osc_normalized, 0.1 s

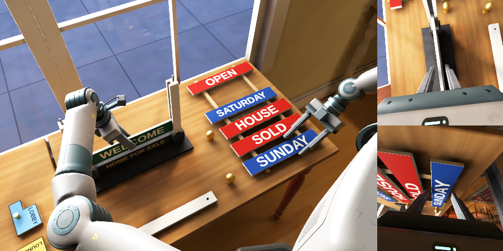R 278 -375 33, 27 64 -72, -92 40 0, 73. L 711 21 109, -13 -31 -94, -93 38 0, 34. Base. Camera 179 340 951, 39 -47 -79, -78 -63 -2

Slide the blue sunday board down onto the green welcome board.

[0.000, 0.000, 0.000, 0.000, 0.000, 0.000, -0.14, 0.004, 0.018, 0.109, 0.018, -0.083, -0.068, 0.46, 0.000, 0.000, 0.000]
